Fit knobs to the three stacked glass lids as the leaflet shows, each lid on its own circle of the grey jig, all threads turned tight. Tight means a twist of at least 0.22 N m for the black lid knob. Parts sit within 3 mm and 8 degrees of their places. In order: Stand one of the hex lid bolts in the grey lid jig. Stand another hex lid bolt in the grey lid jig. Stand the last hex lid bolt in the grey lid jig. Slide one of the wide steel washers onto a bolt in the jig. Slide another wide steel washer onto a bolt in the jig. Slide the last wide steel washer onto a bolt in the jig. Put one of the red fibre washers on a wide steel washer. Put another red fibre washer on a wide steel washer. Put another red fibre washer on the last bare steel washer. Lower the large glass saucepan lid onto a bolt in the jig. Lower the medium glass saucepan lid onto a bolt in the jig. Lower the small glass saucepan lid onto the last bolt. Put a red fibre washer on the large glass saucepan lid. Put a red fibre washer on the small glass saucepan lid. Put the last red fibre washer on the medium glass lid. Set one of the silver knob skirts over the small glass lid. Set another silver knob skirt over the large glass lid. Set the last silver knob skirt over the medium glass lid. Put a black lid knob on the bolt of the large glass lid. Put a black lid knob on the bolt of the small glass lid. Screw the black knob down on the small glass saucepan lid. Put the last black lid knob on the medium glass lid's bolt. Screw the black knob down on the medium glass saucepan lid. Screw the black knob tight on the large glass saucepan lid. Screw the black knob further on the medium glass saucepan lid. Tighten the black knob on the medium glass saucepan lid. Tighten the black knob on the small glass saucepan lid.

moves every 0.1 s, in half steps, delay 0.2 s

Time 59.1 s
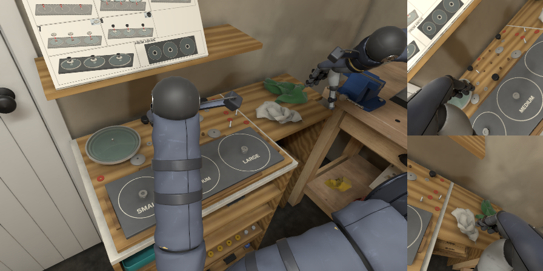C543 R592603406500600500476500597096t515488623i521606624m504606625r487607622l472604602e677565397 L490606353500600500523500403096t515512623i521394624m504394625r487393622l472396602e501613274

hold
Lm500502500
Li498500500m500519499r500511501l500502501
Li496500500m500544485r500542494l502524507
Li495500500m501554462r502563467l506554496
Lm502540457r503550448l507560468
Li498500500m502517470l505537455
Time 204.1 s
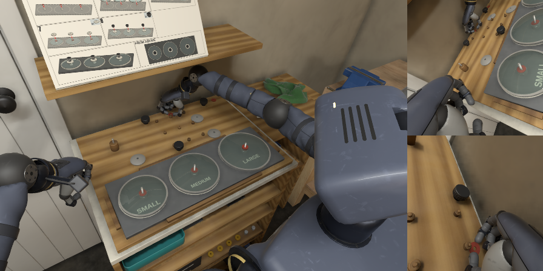C543 R477666454500600500403500525008t517530606i518562607m506543573r490540565l479539559e566621404 L432639342500600500484500401014t517473606i517432608m507457574r490460566l479461560e430611242

R501488503m500500497r500500497l501501497
R500474500m500500497r500500497
R499466493m500500497r500500497l500500498
R498468471m500500497r500500497l500500498
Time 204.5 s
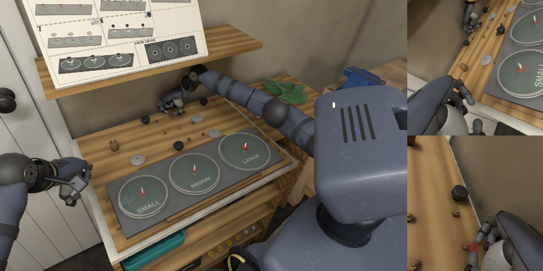C543 R477663454500600500403500525007t518531607i518562608m506544569r490540561l479540555e565620404 L432639342500600500484500401014t517473606i517432608m507457574r490460566l479461560e430611242

R494478445e536496518
R490486419m500500497r500501498l500501498e542496519
R489488397
R488488385
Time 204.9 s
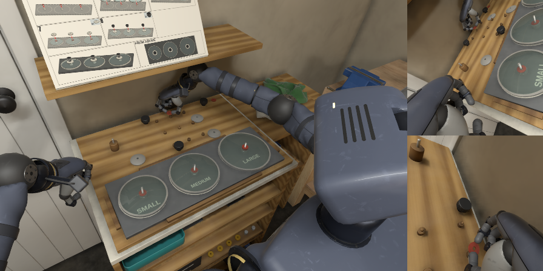C543 R476658443500600500403500525007t518531607i518562608m506544566r490540559l479540553e572618407 L432639342500600500484500401014t517473606i517432608m507457574r490460566l479461560e430611242

R488488381m500501498r500501499l500501499
R486486380
R486488380
R486488380r499501499l500501499e483486495
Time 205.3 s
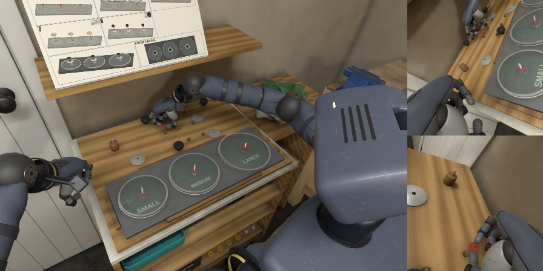C543 R473656421500600501403500525007t518531607i518562608m506544563r490541557l478541552e576618409 L432639342500600500484500401014t517473606i517432608m507457574r490460566l479461560e430611242

R486486380e474484490
R486486380e464482486
R486488380 Le501498498
R487488382
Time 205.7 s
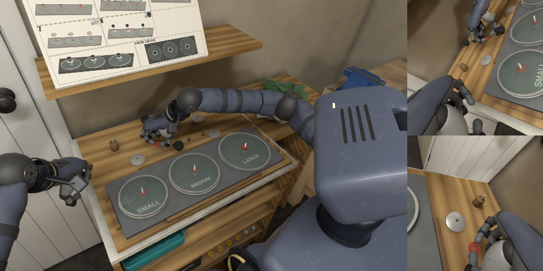C543 R469653392500600500403500525007t518531607i518562608m506545563r490542556l478542551e571615407 L432639342500600500484500401014t517473606i517432608m507457574r490460566l479461560e430612243

R487486382
R488490390
R487490400
R491496422
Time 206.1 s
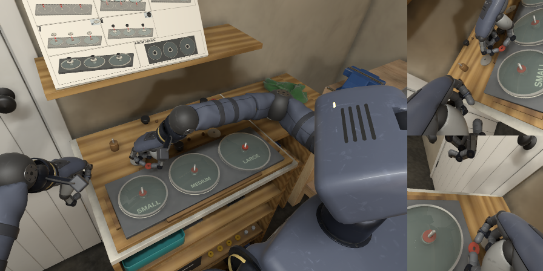C543 R466650368500600500403500525007t518531607i518562608m506545563r490542556l478542551e560612402 L432639342500600500484500401014t517473606i517432608m507457574r490460566l479461560e430611242

R494502445
R499502473
hold
R500500500
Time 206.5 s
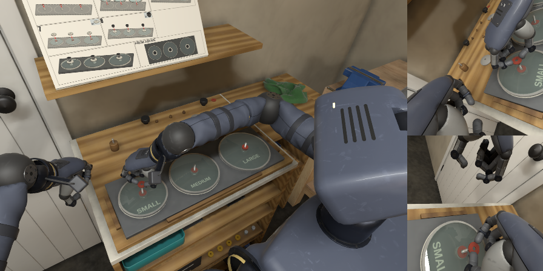C543 R465650355500600500403500525007t518531607i518562608m506545563r490542556l478542551e553611397 L432639342500600500484500401014t517473606i517432608m507457574r490460566l479461560e430611242

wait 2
R503504499
R503508499t499505497r500501499
R500510500
R498510504
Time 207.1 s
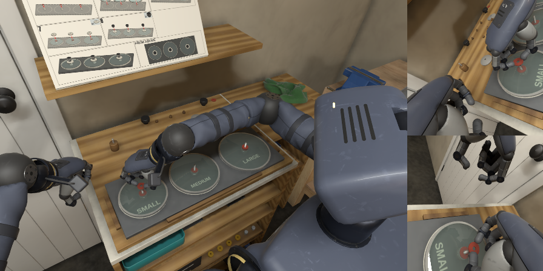C543 R465651355500600500403500525007t518531607i518562608m506545563r490542556l478542551e554612397 L432639342500600500484500401014t517473606i517432608m507457574r490460566l479461560e430611242

R499510502
R501510503
R500506500
hold
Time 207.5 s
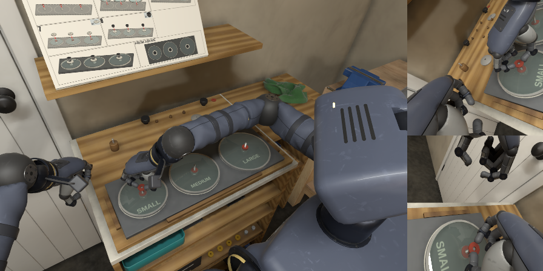C543 R465653355500600500403500525007t517531607i518562608m506545563r490543556l478542551e554613397 L432639342500600500484500401014t517473606i517432608m507457574r490460566l479461560e430611242

hold
hold
R502514501
R502526501t499504498i501495498
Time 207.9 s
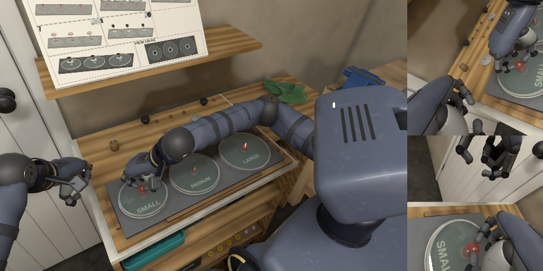C543 R465653355500600500403500525007t517531607i518562608m506545563r490543556l478542551e554613397 L432639342500600500484500401014t517473606i517432608m507457574r490460566l479461560e430611242

R500520500t500501499i500498499
R500506500t500499500i500501500 L501500503t499504500i499496500
Rt501497501i500502500 L508504517499502497500t498511502i498488502
R500498500t500496501i500504500 L516512533499504493500t498511502
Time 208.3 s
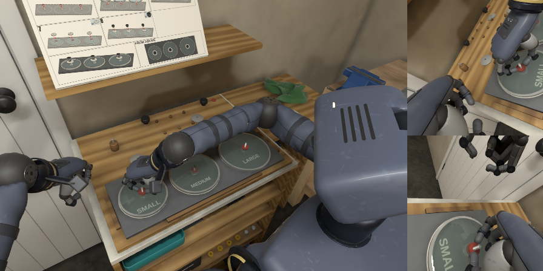C543 R465657355500600500403500525008t517531607i518562608m506545563r490543556l478542551e554615397 L432639342500600500484500401015t517474606i517431608m507457574r490460566l479461560e430611243

R500484500t500496500i499506500m500499504r500499502l500499501 L527520558498506490500t499508502
R503472503i499504500m500499506r500498506l501498505 L536526577499508488500
R509478519t500499499m500500506r500499504l500498504 L542530593498510486500e482502590
R518492539500504500500m500500506r500498504l501498504 L547534602497510483500e486504601
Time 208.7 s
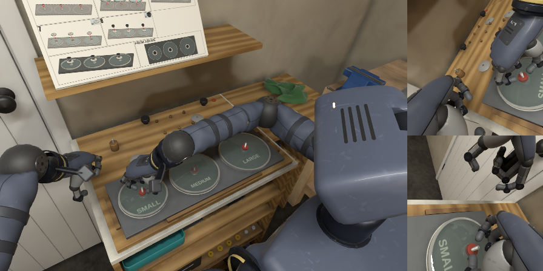C543 R465655355500600500403500525014t517526607i517567608m506544565r490542557l478541551e554615397 L436642351506600499481500402032t515485609i515421610m507457574r490460566l479461560e428611249

R528502565500506500500m500500505r500499505l501498503 L549534605497510483500e491510608
R539504585500508500500m500500504l501499503e562500538 L548536603497510483500e499512611
R545502601500510500500r500501503 L545532596497510483500
R548500609500510500500l500500501 L541528586498508486500
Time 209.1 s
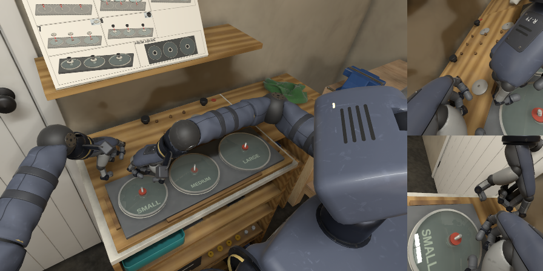C543 R469653365500600500404500528015t517526606i517568608m506543573r490540564l479538557e559614401 L447649372518598495473500404032t516486609i515421610m507457574r490460566l479461560e425613271

R551502612500510500500r500500501l500500501 L531522568498506490500
R551502612500512500500 L523516547499504493500
R551502612500512500500l500501501e573500522 L512508523
R549502612500512500500 L504502506
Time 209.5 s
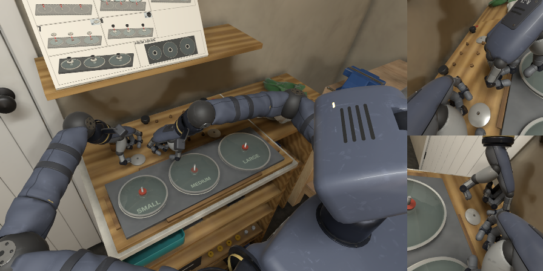C543 R480654389500600500406500535015t517526606i517568608m506544574r490540566l479538559e576615409 L455654389527596490467500406032t516486609i515420610m507457574r490460566l479461560e428616291

R549500612500510500500
R551502612500510500500 L500500500500500500500
R550504614500512500500
R551504612500512500500 L500500500
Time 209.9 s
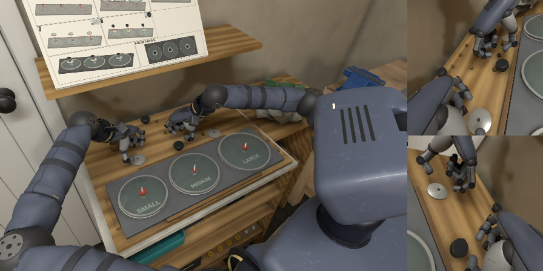C543 R492654416500600500410500544015t517526606i517568608m506544574r490540566l478539559e594616413 L456655391528596490467500406032t516486609i515420610m507457574r490460566l479461560e429617295

R551502612501512498500e539498502
R551502612501512498500e528494501
R548500613502512501500e522496501
R551504612502510501500
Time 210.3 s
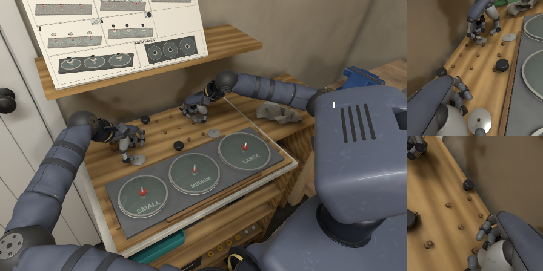C543 R503655440500600500414500552015t517526606i517568608m506544574r490540566l478539559e602616414 L456655391528596490467500406032t516486609i515420610m507457574r490460566l479461560e429617295

R551502612500510500500
R549502612500512500500
R545502605502512501500
R542502593502510501500
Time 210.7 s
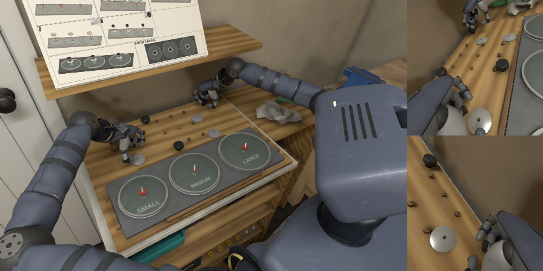C543 R514655464500600499419500559015t517526606i517568608m506544574r490540566l478539559e604617414 L456655391528596490467500406032t516486609i515420610m507457574r490460566l479461560e429617295

R533500574500508500500
R523500552
R510500526503502499500
hold
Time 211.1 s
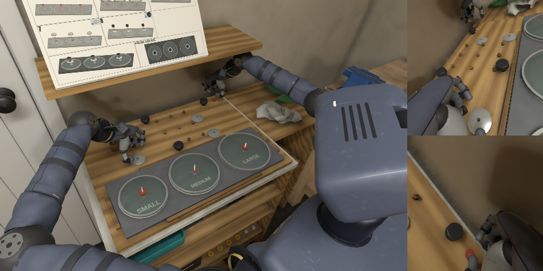C543 R521656481500600499422501563015t517526606i517568608m506544574r490540566l478539559e599617414 L456655391528596490467500406032t516486609i515420610m507457574r490460566l479461560e429617295

hold
hold
R500518500 L500518500
R500538500 L500538500
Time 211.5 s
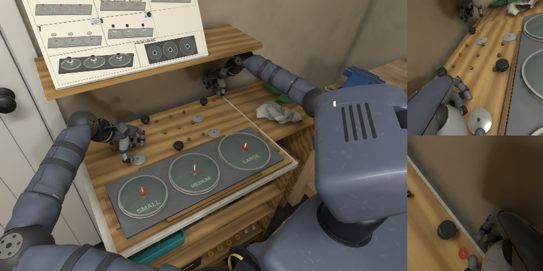C543 R522656482500600500423500563015t517526606i517568608m506544574r490540566l478539559e599617414 L456655391528596490467500406032t516486609i515420610m507457574r490460566l479461560e429617295

R502546501 L500546500
R500538500t500504500i500495500e505514498 L500540500t501496498i501504498
R501526498t500505500e504506500 L500528500t501495498i501505498
R501516498i501495500 L500518500
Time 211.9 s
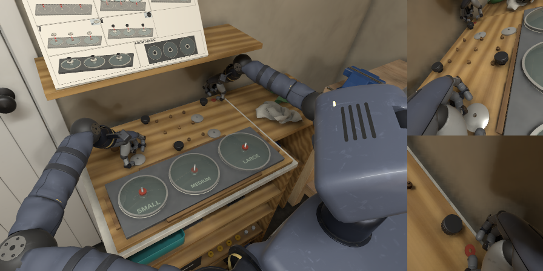C543 R522664482500600500423500563014t517527606i517567608m506544574r490540566l478539559e599620413 L456664391528596490467500406031t516485608i516421609m507457574r490460566l479461560e429621295

Ri500495500 Lt500499500i500501500
R500508500t500501500i500495500 L500506500500502500500i500503499l500500499
Rt500498500i500499500 Lt499498500i500505499m500500497r500499498l500500498
Rt500501499i500498499r500500499 Lr500500497l500500497
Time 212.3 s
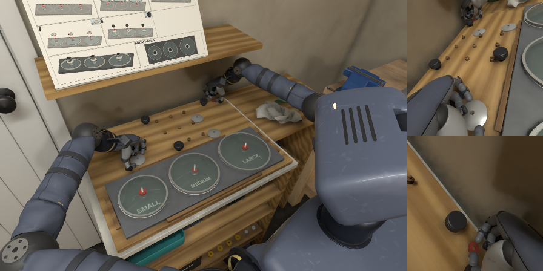C543 R522665482500600501423499563007t517530607i518561608m507544574r490540566l478539559e599621413 L456665391528596491467500406028t517483607i516424608m507457574r490460566l479461560e429622295

Rt501504498i501497498m500500497r500500497l501500497 Lt499495499i501506499m500500497
R502506501498502499500t501505498i501495498 Li501507499m500500497r500500497l500500498
R501498498m500500497r500500497 L501500498t499494499i501508498m500500497r500500497l500500498
R500490496500500500500t500505498i501493498m500500497r500500497l501500498 L502490495
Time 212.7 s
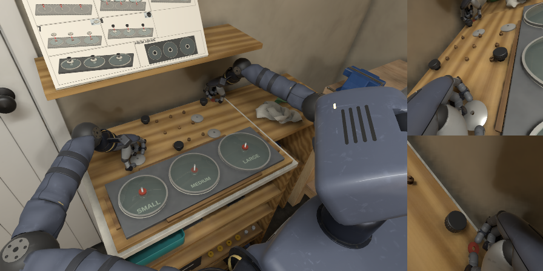C543 R522665482500600500423500564007t518531606i518562607m507544572r490540563l479539557e599621413 L456665391527596491466500406028t517483607i516424608m507457570r491460563l479461556e429622295

R499476488i501492497m500500497l501500498 L504478486500498500500t499493499m500500497r500500497l501499498
R496464474m500500497r500500497l500500498 L506466476e492478474
R491460448t500506497m500500497l500500498 L512462453501500498500t500493498m500500497r499499497l500499498
R485464421m500500497r500501497l500500498 L519462428
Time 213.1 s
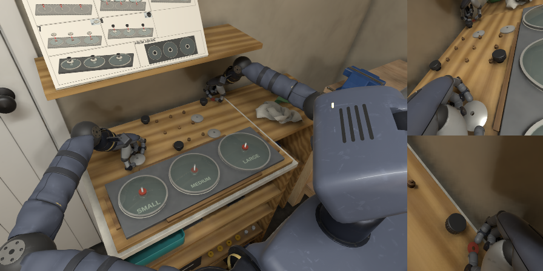C543 R522661479500600500423500564007t518531607i518561608m507544568r490540560l479539555e602619414 L456661389527596491467500406028t516483608i516425608m507457566r491460559l479460554e428619292

R482476398 L525462408499500497500m500499498l500500498
R480484384m500500497r500501498l500501498 L527460400500500496500
R479490381e527486499 L528464403m500499498r500499499l500499499
R479490381e513486499 L526472413500500496500e502484418
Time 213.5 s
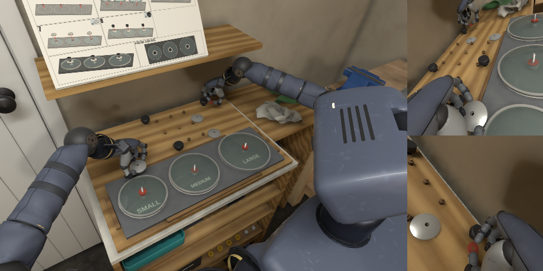C543 R518656459500600501423499564007t518531607i518561608m507544565r490541558l479540552e611618413 L461653371529595491467501406028t516483607i516424608m507456564r490459557l479459552e425617275

R477490380m500501499r499501499l500501499 L520484430
R477490380 L514492449r500498499l500500499
R478492383 L508500473
R478490383r500502499l500501500
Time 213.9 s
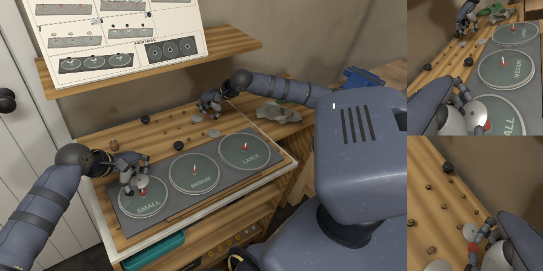C543 R513654436499600501423499564007t518531607i518561608m507544563r490541557l478541551e613616413 L465649356531595492467502405028t516483607i516424608m507455563r490458557l478458551e426614262

R476490382 L500500500498502499500
R476490382e453484503
R477490380
R479490381
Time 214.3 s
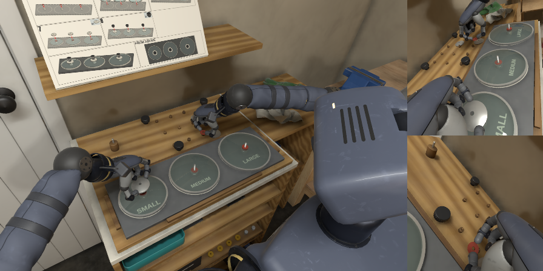C543 R508652408499600501423499564007t518531607i518561608m507545563r490543556l478542551e605614414 L466649354531595490467501406028t516483607i516424608m507455563r490457556l478458551e426614259

R479490390
R482492402
R487498422
R489504445
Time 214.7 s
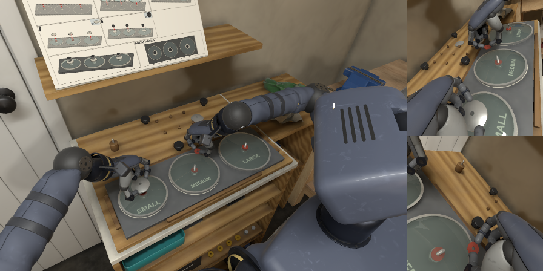C543 R503650384500600500423499564007t518531607i518561608m507545563r490543556l478542551e590612413 L466649354531595490467501406028t516483607i516424608m507455563r490457556l478458551e426614259

R495504472
hold
hold
hold
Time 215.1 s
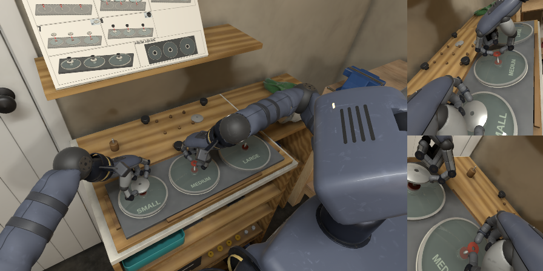C543 R502650377500600500423500564007t518531607i518561608m507545563r490543556l478542551e584611412 L466649354531595490467501406028t516483607i516424608m507455563r490457556l478458551e426614259

hold
R500504500e504494502 L502504501499500502500
R502508501 L503506499498500505500
R501508503 L504508500496500505500
R501510503 L504508502496500505500
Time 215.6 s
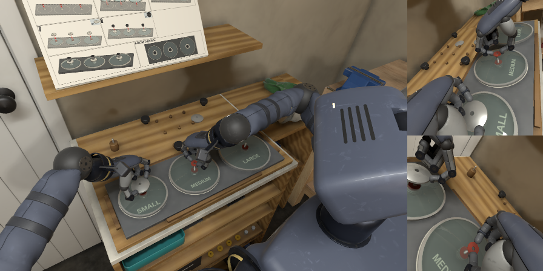C543 R502651377500600500423500564007t518531607i518561608m507545563r490543556l478542551e584611412 L466650354530595490467501406028t516483607i516424608m507455563r490457556l478458551e426614260

R501510503 L501508503
R502510501 L501508503499500502500
R500506500 L502508501
L502508501
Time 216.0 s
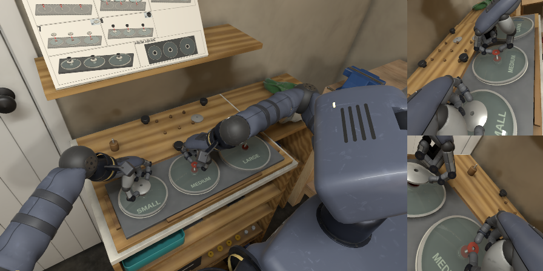C543 R502652377500600500423500564007t518531607i518561608m507545563r490543556l478542551e585612412 L466651354528595488467498406028t516483607i516424608m507455563r490457556l478458551e426614261

L500506500
hold
hold
hold
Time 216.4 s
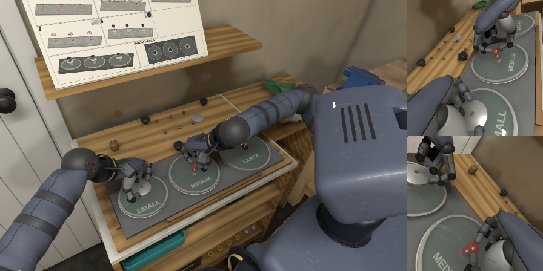C543 R502653377500600500423500564007t518531607i518561608m507545563r490543556l478542551e585612412 L466653355527595488467497406028t516483607i516424608m507455563r490457556l478458551e426615261

R500514500
R500526500t499504497i501494497
R500522500t500501499i501498499
Rt500499500i500501500
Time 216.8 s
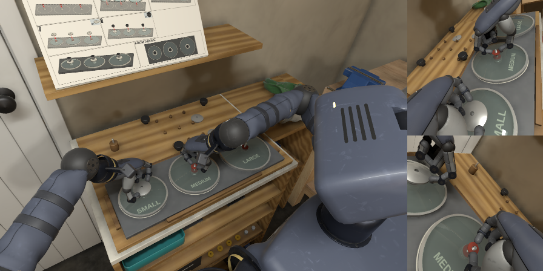C543 R502655377500600500423500564007t518531607i518561608m507545563r490543556l478542551e585613412 L466653354527595488467497406028t516483607i516424608m507455563r490457556l478458551e426615261

R501500498t500497500i499502500
R501496498t500496500i499504500 L500502500
R500484500t500495500i499506500m500499504r500499502l500499501 L500512500
R503472503t500498500m500498507r500498506l501498505 L500522500t501495499i501506499
